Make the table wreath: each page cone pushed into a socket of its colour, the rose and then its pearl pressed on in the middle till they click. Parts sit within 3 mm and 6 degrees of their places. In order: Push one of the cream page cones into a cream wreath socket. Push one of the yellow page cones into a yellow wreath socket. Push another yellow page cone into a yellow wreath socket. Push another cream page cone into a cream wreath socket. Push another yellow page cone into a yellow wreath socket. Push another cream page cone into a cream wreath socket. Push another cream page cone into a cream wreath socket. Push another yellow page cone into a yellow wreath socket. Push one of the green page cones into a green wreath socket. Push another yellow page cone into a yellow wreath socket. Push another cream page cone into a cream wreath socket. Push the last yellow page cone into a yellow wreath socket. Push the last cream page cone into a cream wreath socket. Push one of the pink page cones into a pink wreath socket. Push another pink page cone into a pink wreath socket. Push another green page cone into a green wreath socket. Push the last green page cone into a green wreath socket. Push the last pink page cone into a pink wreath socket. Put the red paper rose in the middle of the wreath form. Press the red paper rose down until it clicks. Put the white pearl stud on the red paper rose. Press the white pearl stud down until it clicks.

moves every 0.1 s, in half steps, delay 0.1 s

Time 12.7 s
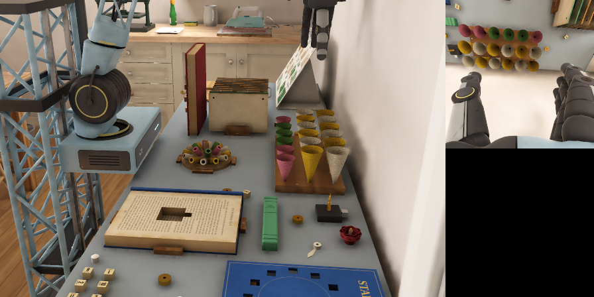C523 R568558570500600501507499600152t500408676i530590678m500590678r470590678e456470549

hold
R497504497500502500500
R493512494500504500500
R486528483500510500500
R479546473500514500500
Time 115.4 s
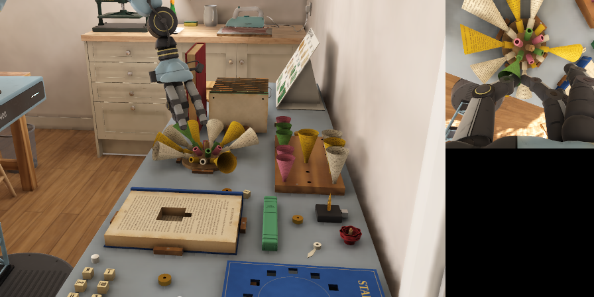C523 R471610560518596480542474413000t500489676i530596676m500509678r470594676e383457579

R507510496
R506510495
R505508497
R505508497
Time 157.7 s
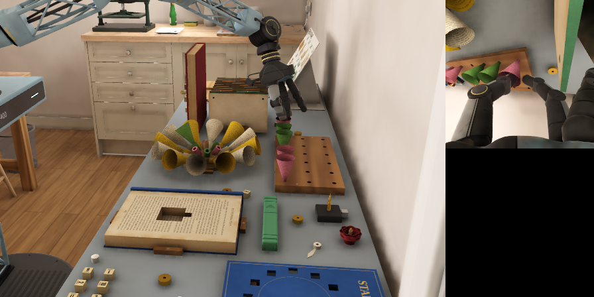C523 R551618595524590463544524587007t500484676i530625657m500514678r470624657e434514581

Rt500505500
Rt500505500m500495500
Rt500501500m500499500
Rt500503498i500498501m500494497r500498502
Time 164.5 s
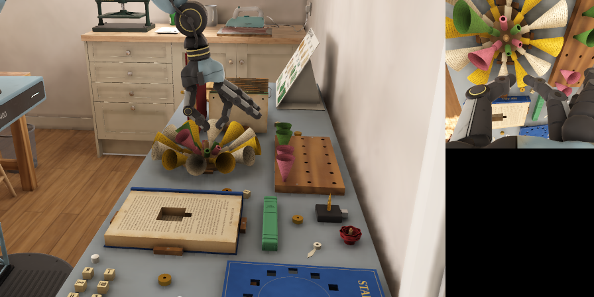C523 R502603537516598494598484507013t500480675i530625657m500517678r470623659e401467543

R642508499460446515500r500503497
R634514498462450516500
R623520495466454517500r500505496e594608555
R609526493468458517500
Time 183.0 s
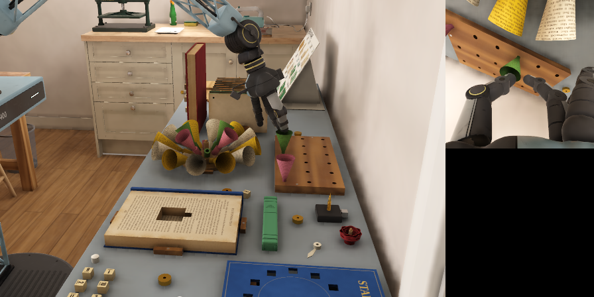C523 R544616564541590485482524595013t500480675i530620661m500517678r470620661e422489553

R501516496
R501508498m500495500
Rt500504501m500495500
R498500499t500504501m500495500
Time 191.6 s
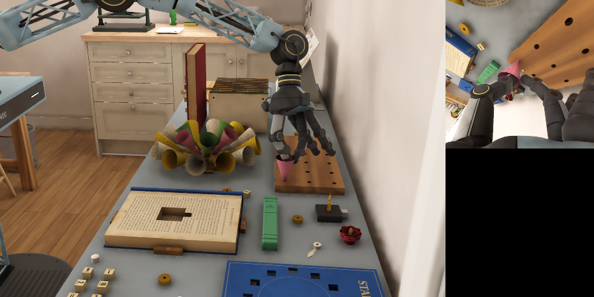C523 R546618516502590456581524553000t500486676i530625657m500510679r470620661e437516542

Rt500502499i500499501m500495498r500504496
R500498500t500504497i500494505m500490495r500502499
R498488499t500507496i500493506m500486493r500497502
R498472501i500492506m500488494r500494505
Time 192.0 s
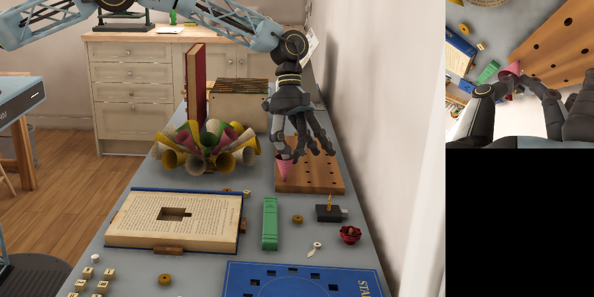C523 R546617517502590456581524553000t500487676i530622659m500508678r470620661e437515542

R491444508501506498500t500508497i500492506m500488495r500492506
R482424518502518494500i500492506r500492506
R459410540502542486500i500492505
R434412562504564478500i500492505r500498501
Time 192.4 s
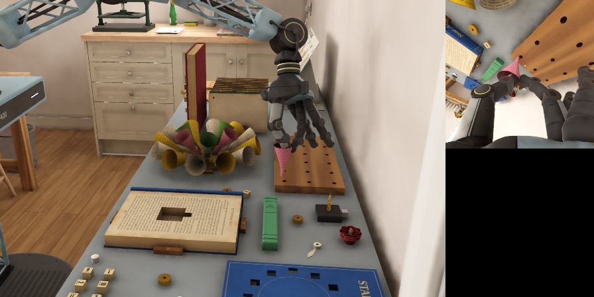C523 R544606519501590457586521546000t500488676i530613666m500508678r470609670e432506544

R419424576504578474500i500492505r500501499e447406557
R417436575504582474500i500492505e448416564
R419450576501584475500i500492505r500503498e451430558
R419458574501584477500i500491504
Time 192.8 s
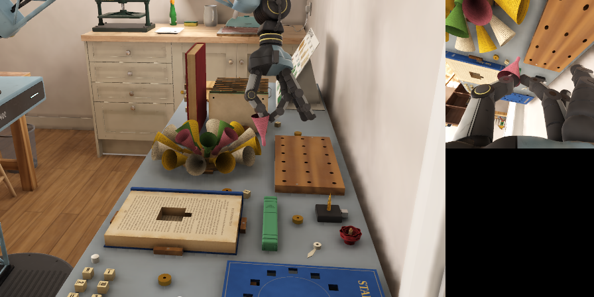C523 R528591533496592460600503496000t500488676i530603672m500508678r470604673e421488555

R417466573501582477500
R419474574498582479500
R420480572496584478500
R423496569494584479500
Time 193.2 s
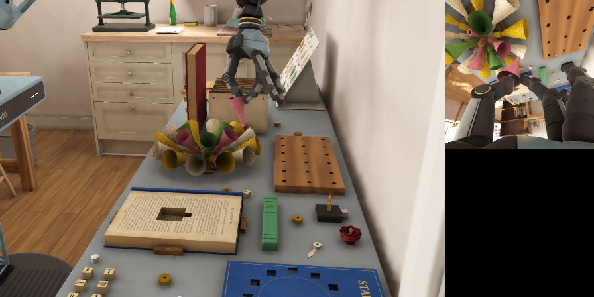C523 R512585548490593464581487443000t500488676i530595676m500508678r470604673e411477565

R425512563493582481500
R430530560491582483500
R434546560491582481500
R439560559489580480500
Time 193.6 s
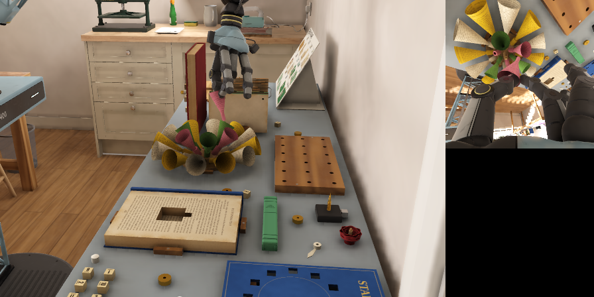C523 R497588561483593467534474410000t500488676i530595676m500508678r470604673e405473575

R445568557489576480500
R457572554491572481500
R470560545493558483500e503512532
R481542530495540488500e503510520
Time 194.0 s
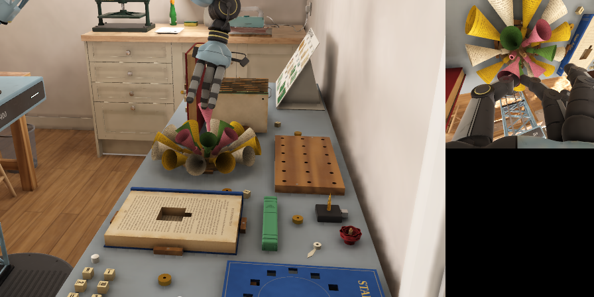C523 R487602572480594471481467408000t500488676i530595676m500508678r470604673e405475584

R492520514498520493500
R496508505
hold
R500500500500500500500
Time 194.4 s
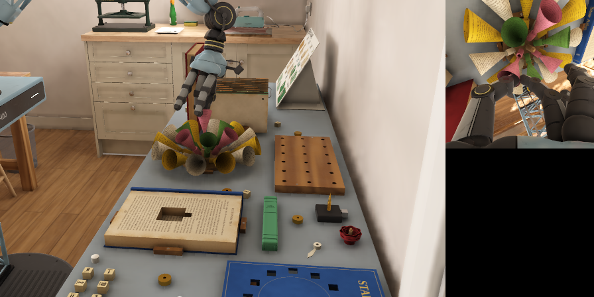C523 R485606575480594472468466412000t500488676i530595676m500508678r470604673e405475585

hold
hold
R498500499
R496502501497496495500
R494506500496494493500
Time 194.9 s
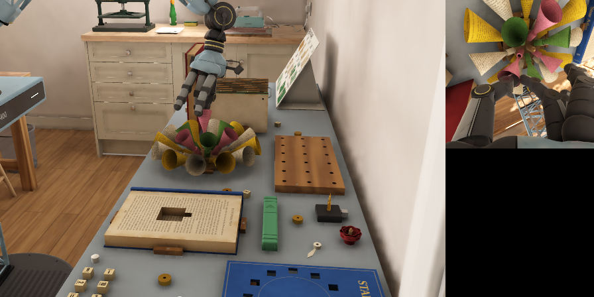C523 R485606575480594472467466412000t500488676i530595676m500508678r470604673e404475586

R496506501496496493500
R499506496
R502506494
R500508494
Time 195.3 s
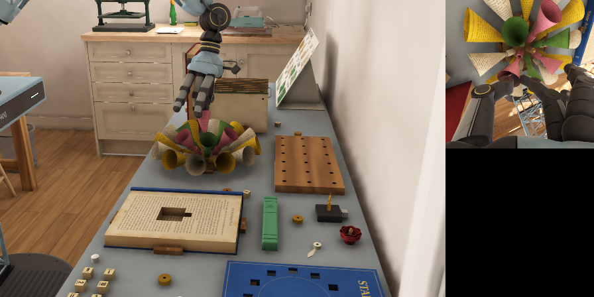C523 R484607575484594469468466412000t500488676i530595676m500508678r470604673e403474587

R500510494
R500510494
R502510494
R502510492
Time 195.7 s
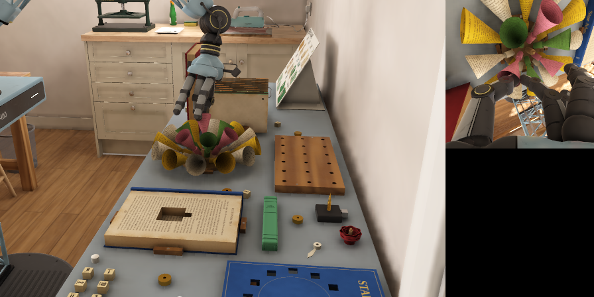C523 R484609574484594469468466412000t500488676i530595676m500508678r470604673e404475587

R500510492
R500508492
R500508492
R502508494
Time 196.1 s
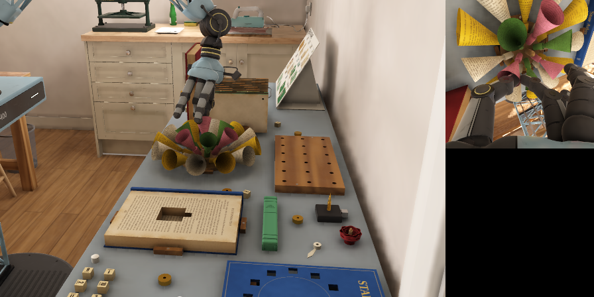C523 R485611572484594469468466412000t500488676i530595676m500508678r470604673e405476587

R499506496
hold
hold
hold
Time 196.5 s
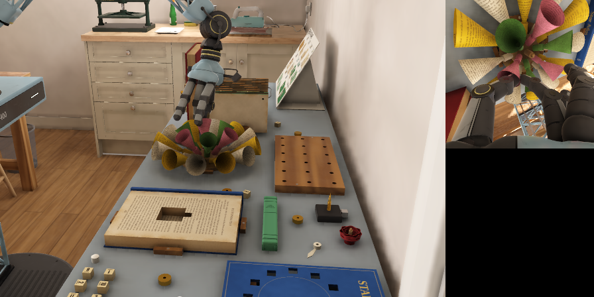C523 R485612571484594469468466412000t500488676i530595676m500508678r470604673e405476587

R501502498t500504498m500493497r500502499
Rt500501500m500499500r500501500
Rt500499500m500501500
Rt500499500
Rt500498500m500501500
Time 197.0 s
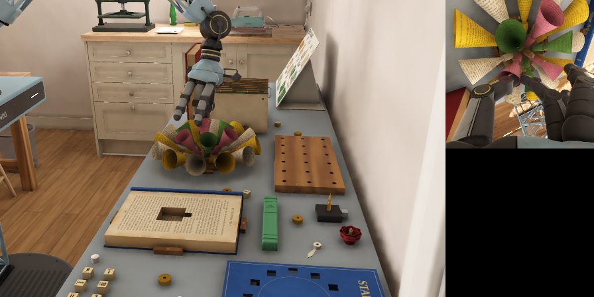C523 R485612571484594469468466412000t500487676i530595676m500510679r470604673e405476586

hold
Rt500495500i500502499m500505500r500502499
Rt500498500i500510495m500502500r500507495
R499492504t500496500i500514493m500505500r500509494
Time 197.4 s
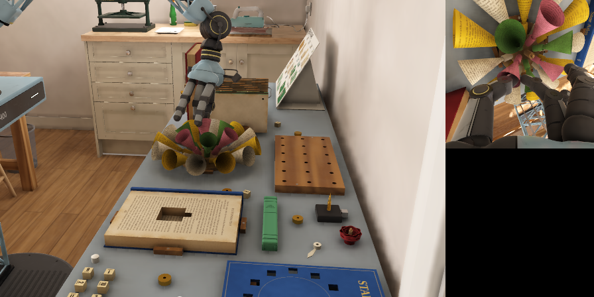C523 R485612571484594469468466412006t500484676i530598674m500513679r470605672e405476586

R500482508t500494500i500516491m500506499r500513490
R498466512t500490500i500515490m500509499r500511492
R498452514t500488500i500514490m500511500r500506495
R499440510t500488500i500511492m500512500
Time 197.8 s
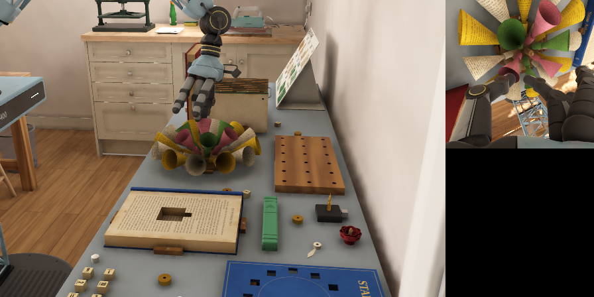C523 R484606573485594469468466412022t500476676i530617663m500521678r470616664e403474587

R501440504t500488500i500508494m500512500r500505496
R502454501t500488500m500512500
R501470498t500490500m500510500r500505496
Rt500494500r500505495
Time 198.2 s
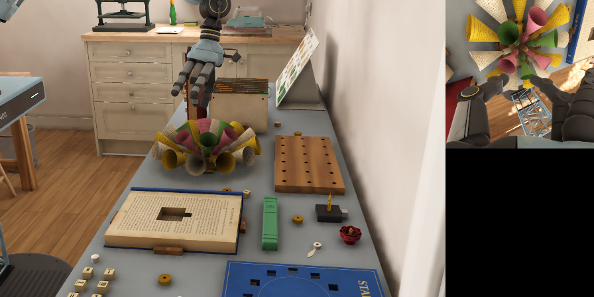C523 R485597574485594469468466412049t500463676i530625657m500535678r470620661e399470586

Rr500504496
Rr500504496
hold
hold
B504500500
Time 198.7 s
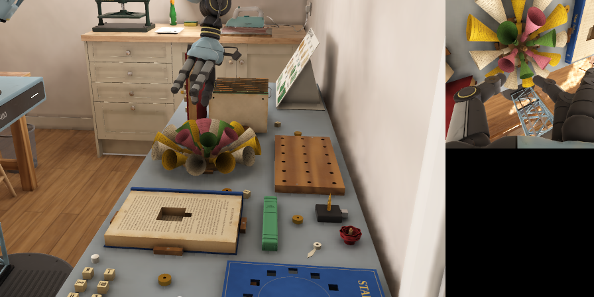C523 R485596574484594469468466412054t500460676i530625657m500538678r470620661e399470585

B514500500
B530500500
B545500499
B555500499
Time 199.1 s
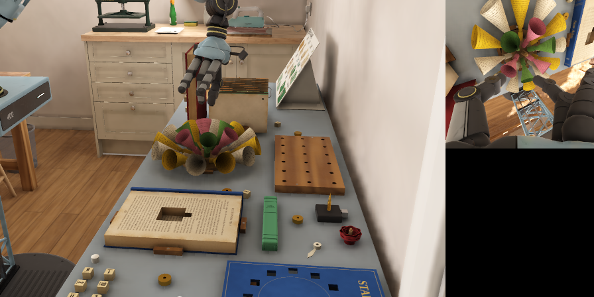C523 R495596574485594469468466412054t500460676i530625657m500538678r470620661e409470585

B560500499
B561500500
B556500499
B547500499
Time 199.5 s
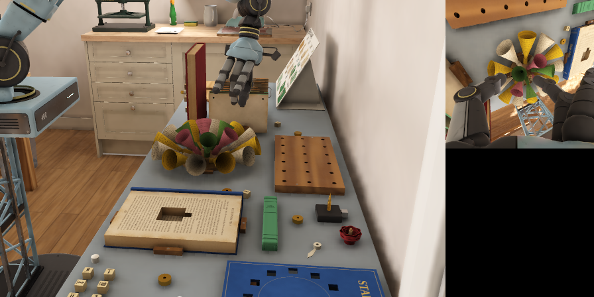C523 R519597573484594469468466412054t500460676i530625657m500538678r470620661e433470584

B533500500
B517500500
hold
R496496501
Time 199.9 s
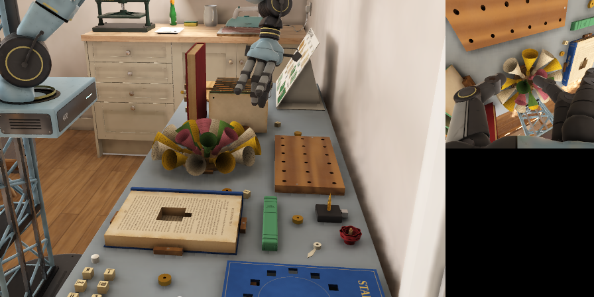C523 R528597572484594469468466412054t500460676i530625657m500538678r470620661e442470584

hold
hold
hold
hold
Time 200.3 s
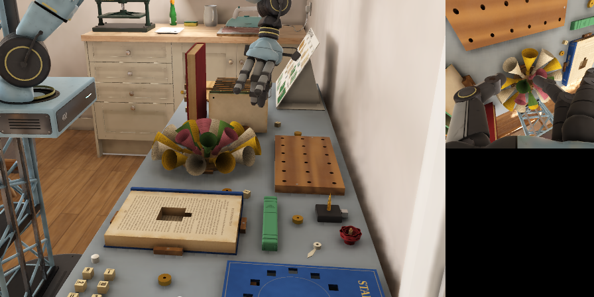C523 R527596572484594469468466412054t500460676i530625657m500538678r470620661e442470584

hold
R502500488503492503500
R506502473507480504500
R512504445512460508500
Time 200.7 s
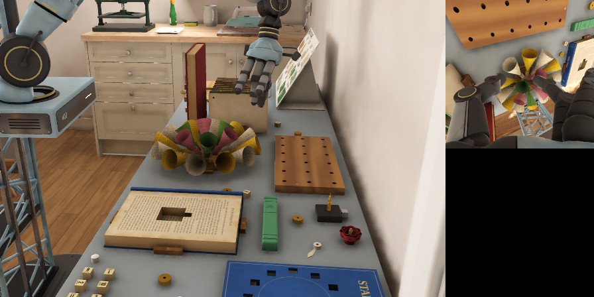C523 R528597570485594470474467409054t500460676i530625657m500538678r470620661e442470582

R516508425516442511500
R518508411517430511500
R521510410519428512500
R521508410518428510500
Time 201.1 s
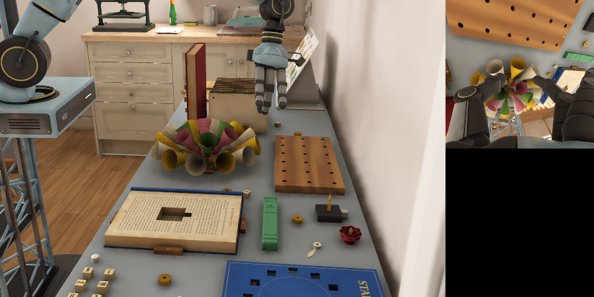C523 R532598554490596475519477404054t500460676i530625657m500538678r470621661e443468568

R521508410516428509500
R519508410515426507500
R518508411515426507500
R519508410515426507500
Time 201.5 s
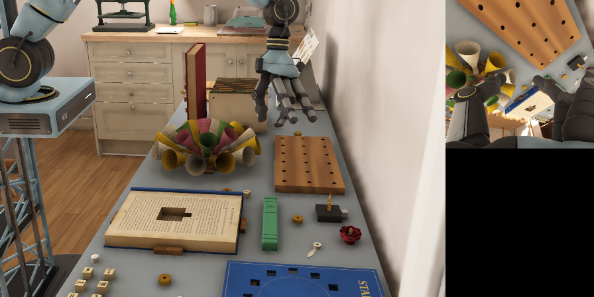C523 R536600536495598482565489425054t500460676i530625657m500538678r470621661e444468552

R521508410513428504500
R521510410512428502500
R520510412510426501500
R523510411508426500500e497518405
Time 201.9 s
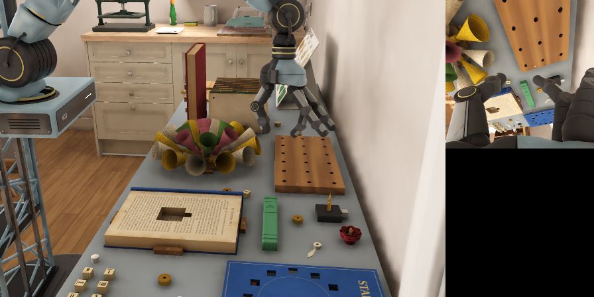C523 R540602518500599488594496466054t500460676i530625657m500538678r470621661e444470535

R523510411509426498500e496522403
R523512409509426497500e493526404
R523512411507426496500e495532407
R527514410506426495500e493538404
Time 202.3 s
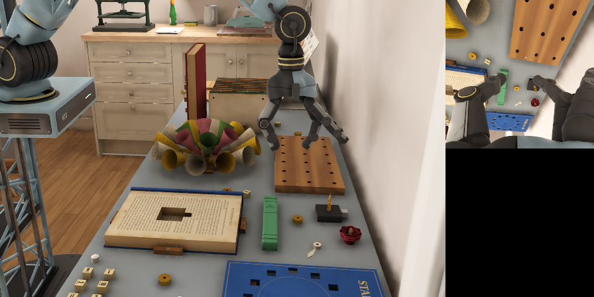C523 R545604500506600495598495518054t500460676i530625657m500538678r470621661e444475516

R528516408504424493500
R528518406505424491500
R531518409505426491500
R535522410503426489500
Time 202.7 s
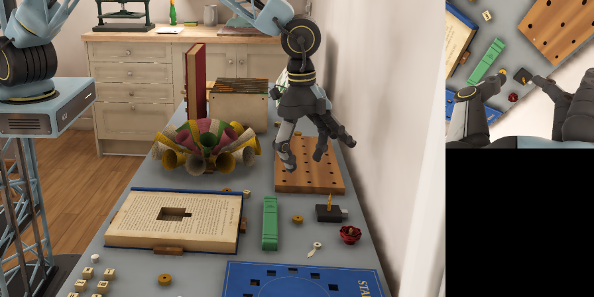C523 R551607482511599503576490565054t500460676i530625657m500538678r470621661e443485496

R537526411503426489500
R537530413502428486500r500505496
R540536416503430484500
R542542421503430482500
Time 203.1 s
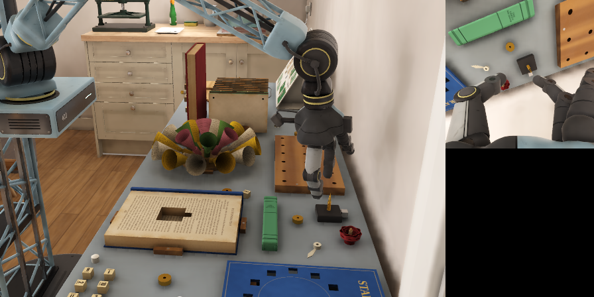C523 R559613464516598512533483593054t500460676i530625657m500538678r470623658e443503478

R543546425503434482500r500501499
R541550433503440482500
R533542453503454484500
R521532471502470488500
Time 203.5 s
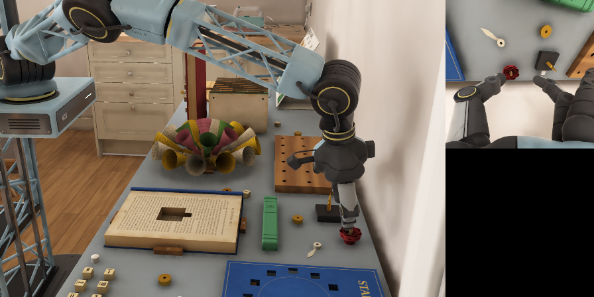C523 R567622451519596523490479597054t500460676i530625657m500538678r470625657e447526468

R510514488500486494500
R503506497
hold
hold
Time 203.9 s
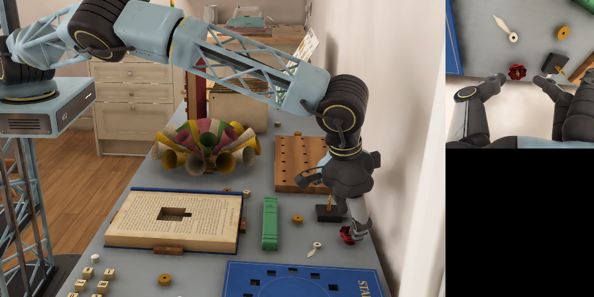C523 R568624450520595524484479596054t500460676i530625657m500538678r470625657e448530467

R500498500500500500500
hold
hold
R501512498
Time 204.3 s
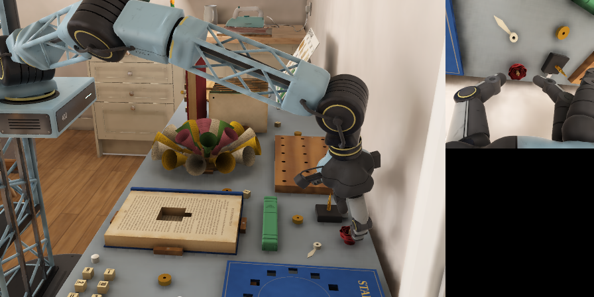C523 R568624450520595524484479596054t500460676i530625657m500538678r470625657e448530467

R501526496
R504534499
R505532504t500502500m500498500
R504524507t500505500m500495500
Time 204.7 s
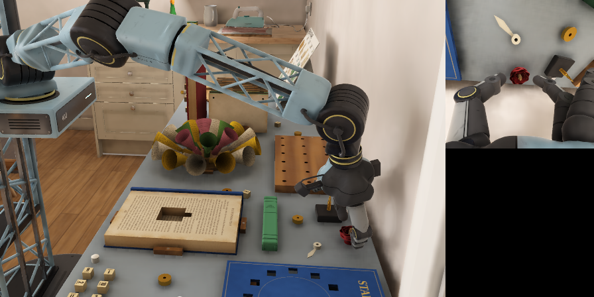C523 R569630449520595524484479596054t500460676i530625657m500538678r470625657e449533467

R505518506
Rt500505500m500495500
R501504502t500505500m500495500
Rt500505500m500495500
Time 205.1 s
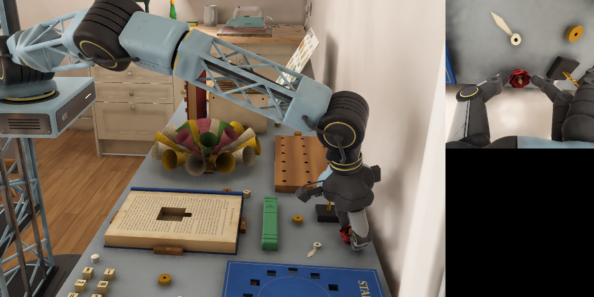C523 R570632450520595523484480597042t500466676i530625657m500532678r470625657e450534467

Rt500505500m500499500
Rt500502499m500496499r500499501
Rt500505499i500497503m500491498r500496503
Rt500507498i500492507m500487496r500493506
R499500502i500491508r500493506
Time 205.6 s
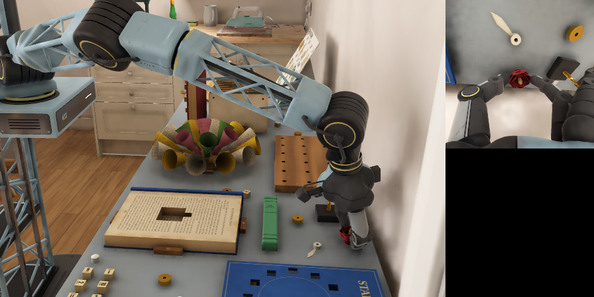C523 R570632450520595523484480597040t500467676i530622660m500530678r470621660e450534467

R496490499t500508498i500491507m500488497r500492506
R492474498i500491506r500492506
R479448500502506501500i500493505r500492506
R465430512501514504500i500492505r500492505e459432490
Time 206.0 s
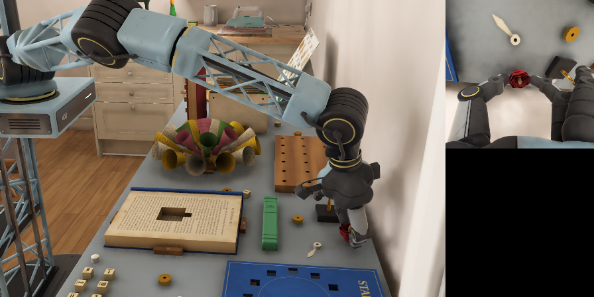C523 R568628450520595524485479597039t500467676i530611668m500530678r470612667e448530467

R450426535500526508500i500492505r500492505e447406495
R441432558498534512500e447390511
R436442575500542513500i500495503r500493504e453380530
R435450583500546513500e459380546
